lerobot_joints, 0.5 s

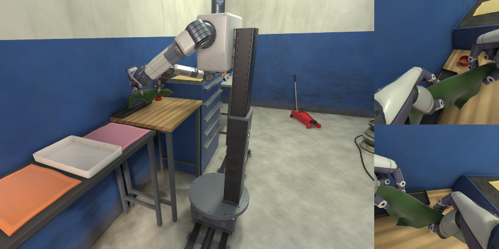R joints 28 24 -46 103 1 -86 89, 571 -128 957, 17 23 -96, 80 -60 0, 22, tips 14 24 125, 24 60 126, 6 61 127, -10 43 56, -22 42 51. L joints 54 12 -60 61 65 -51 2, 648 -28 957, -17 -23 -96, -80 60 0, 21, tips 14 -24 125, 25 -60 126, 6 -60 126, -10 -43 56, -22 -42 51. Torso joints 849. Base. Camera -317 1123 1343, 41 -81 -41, -90 -44 -3
{"right_j1.pos": 27.7, "right_j2.pos": 24.1, "right_j3.pos": -45.9, "right_j4.pos": 103.3, "right_j5.pos": 1.3, "right_j6.pos": -85.8, "right_j7.pos": 88.5, "right_grip.pos": 23, "right_thumb_x.pos": 14.2, "right_thumb_y.pos": 23.5, "right_thumb_z.pos": 125.3, "right_index_x.pos": 24.3, "right_index_y.pos": 60.0, "right_index_z.pos": 126.5, "right_middle_x.pos": 6.3, "right_middle_y.pos": 60.6, "right_middle_z.pos": 126.6, "right_ring_x.pos": -10.4, "right_ring_y.pos": 43.4, "right_ring_z.pos": 56.0, "right_little_x.pos": -21.9, "right_little_y.pos": 41.8, "right_little_z.pos": 50.6, "left_j1.pos": 53.9, "left_j2.pos": 12.5, "left_j3.pos": -59.9, "left_j4.pos": 61.0, "left_j5.pos": 64.7, "left_j6.pos": -51.0, "left_j7.pos": 2.4, "left_grip.pos": 22, "left_thumb_x.pos": 14.1, "left_thumb_y.pos": -23.9, "left_thumb_z.pos": 125.2, "left_index_x.pos": 24.6, "left_index_y.pos": -60.0, "left_index_z.pos": 126.3, "left_middle_x.pos": 6.3, "left_middle_y.pos": -60.5, "left_middle_z.pos": 126.1, "left_ring_x.pos": -10.0, "left_ring_y.pos": -42.7, "left_ring_z.pos": 56.1, "left_little_x.pos": -21.8, "left_little_y.pos": -41.8, "left_little_z.pos": 51.1, "t1.pos": 849.3, "forward.pos": 0.0, "left.pos": 0.0, "turn_left.pos": 0.0}

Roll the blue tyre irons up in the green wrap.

{"right_j1.pos": 27.7, "right_j2.pos": 24.2, "right_j3.pos": -45.9, "right_j4.pos": 103.6, "right_j5.pos": 1.3, "right_j6.pos": -86.0, "right_j7.pos": 88.5, "right_grip.pos": 7, "right_thumb_x.pos": 17.0, "right_thumb_y.pos": 47.1, "right_thumb_z.pos": 119.2, "right_index_x.pos": 21.6, "right_index_y.pos": 47.5, "right_index_z.pos": 122.2, "right_middle_x.pos": 5.5, "right_middle_y.pos": 50.0, "right_middle_z.pos": 121.5, "right_ring_x.pos": -10.6, "right_ring_y.pos": 43.6, "right_ring_z.pos": 55.9, "right_little_x.pos": -21.4, "right_little_y.pos": 41.6, "right_little_z.pos": 50.9, "left_j1.pos": 53.9, "left_j2.pos": 12.7, "left_j3.pos": -59.9, "left_j4.pos": 61.5, "left_j5.pos": 64.5, "left_j6.pos": -51.1, "left_j7.pos": 2.7, "left_grip.pos": 7, "left_thumb_x.pos": 16.9, "left_thumb_y.pos": -47.5, "left_thumb_z.pos": 118.7, "left_index_x.pos": 21.7, "left_index_y.pos": -48.6, "left_index_z.pos": 122.7, "left_middle_x.pos": 5.5, "left_middle_y.pos": -50.3, "left_middle_z.pos": 121.6, "left_ring_x.pos": -10.2, "left_ring_y.pos": -43.0, "left_ring_z.pos": 56.0, "left_little_x.pos": -21.1, "left_little_y.pos": -41.0, "left_little_z.pos": 51.6, "t1.pos": 849.5, "forward.pos": -0.5, "left.pos": 17.0, "turn_left.pos": -3.5}
